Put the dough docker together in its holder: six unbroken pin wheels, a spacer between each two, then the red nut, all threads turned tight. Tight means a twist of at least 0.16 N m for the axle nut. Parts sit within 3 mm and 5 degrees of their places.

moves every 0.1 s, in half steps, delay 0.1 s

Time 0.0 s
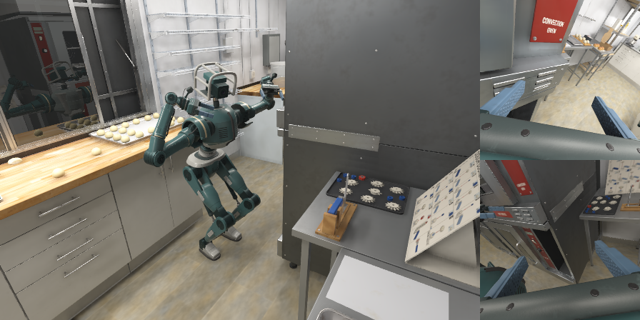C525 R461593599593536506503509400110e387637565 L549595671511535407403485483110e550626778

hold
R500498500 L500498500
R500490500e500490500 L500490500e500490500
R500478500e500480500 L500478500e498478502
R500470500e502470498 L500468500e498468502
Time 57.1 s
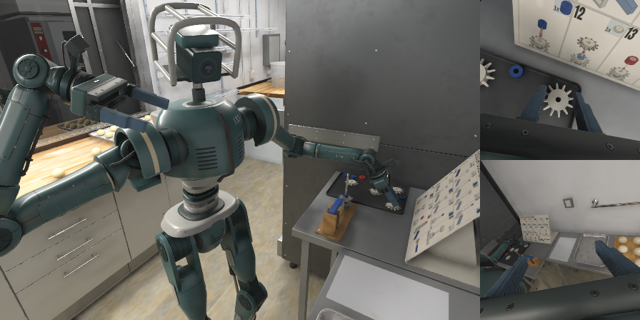C525 R457536375593536493489509401110e379580351 L649668485551582473454500411043e554620534

L500514500
hold
hold
L500500500500500500460
L500500500500500500460
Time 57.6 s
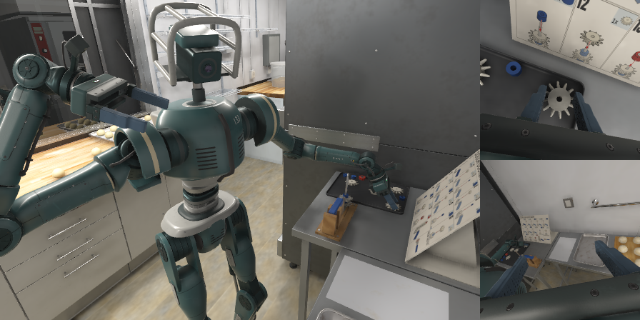C525 R457536375593536493489509401110e379580351 L649671485551582473454500411043e554621533

L500500500500500500460
L500500500500500500464
hold
hold
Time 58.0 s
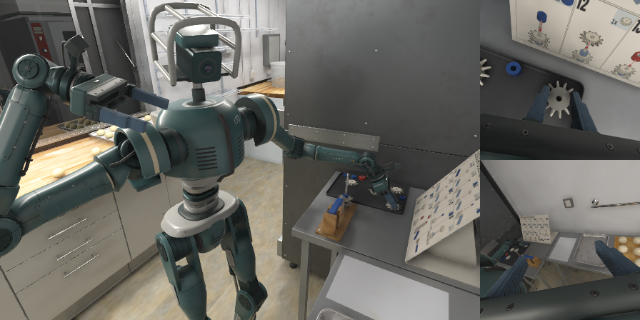C525 R457536375593536493489509401110e379580351 L649671485551582473454500411034e554621533

L498476502
L492448500500502500500
L471424501500508500500e486482530
L447418502500514500500
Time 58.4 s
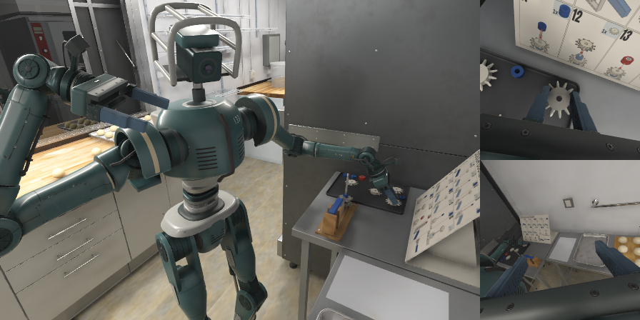C525 R458536375593536493489509401110e379580351 L646661485551581472452500412034e552619537

L432418504500518500500
L426420504500518500500
L422422504500520500500
L420424503500520500500
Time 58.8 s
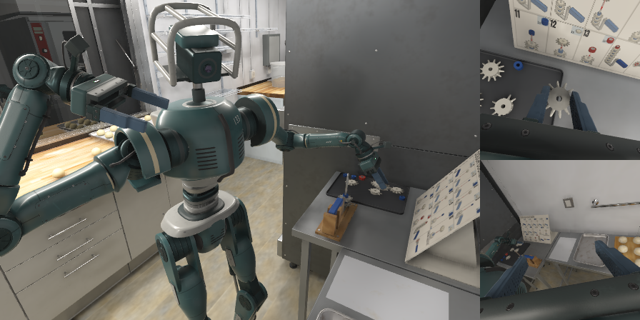C525 R458536375593536493489509401110e379580351 L633646486548581467443500418034e546616543

L420424503502520502500
L418428505502520502500
L412442504500520500500
L407462505500520500500
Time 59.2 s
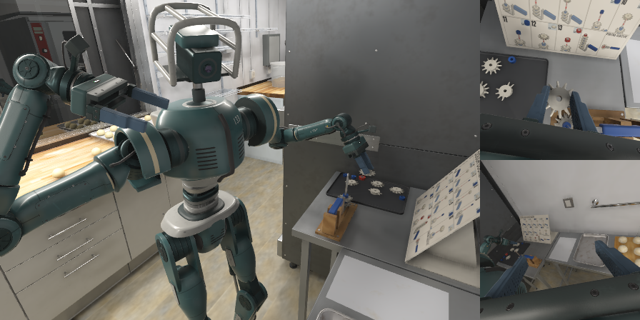C525 R458536375593536493489509401110e379580351 L616630487543581461432501427034e538615549

L422484506500516502500
L444500504500510502500
L469508502
L486510501500502500500
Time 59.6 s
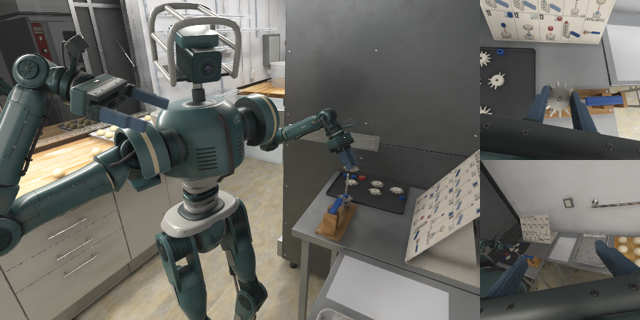C525 R457536375593536493489509401110e379580351 L601627488538582457425500434034e526618550

L496512499500502500500
L498510500
L500506500
hold
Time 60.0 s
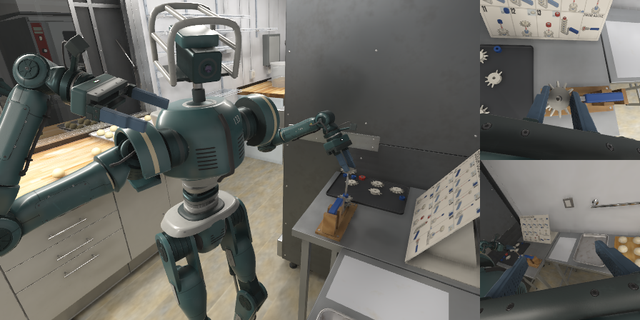C525 R457536375593536493489509401110e379580351 L600629488538582456424500435034e524618550

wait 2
L500502500
L500506500
L500510500
L500510500
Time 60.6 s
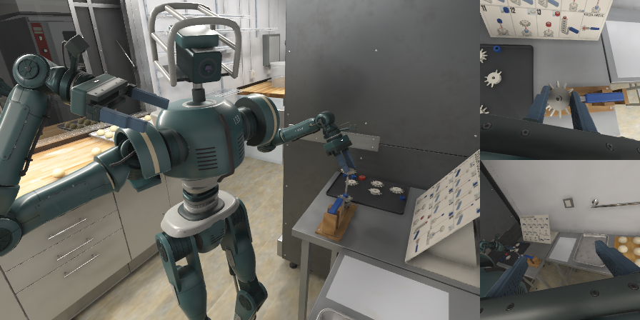C525 R457536375593536493489509401110e379580351 L600630488538582456424500435034e524619550

L500512500
L500512500
L500510500
L500510500
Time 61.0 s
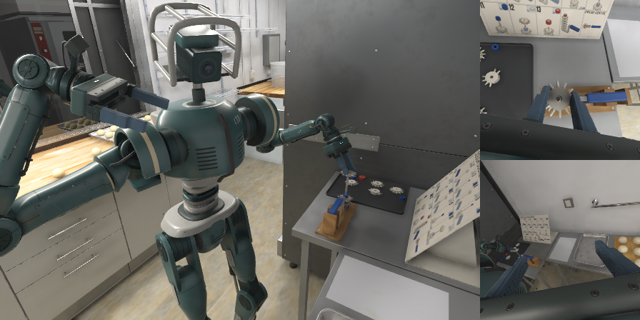C525 R457536375593536493489509401110e379580351 L600632488538582456424500435034e523619550

L500512500
L500512500
L502508500
hold
